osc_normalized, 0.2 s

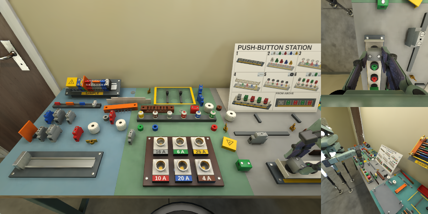R 565 -277 81, -1 1 -100, 93 38 0, 35. Base. Camera 233 31 484, 67 27 -69, 38 -93 0

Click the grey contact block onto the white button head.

[0.000, 0.000, -0.006, 0.000, 0.000, 0.000, 0.58, 0.000, 0.000, 0.000]
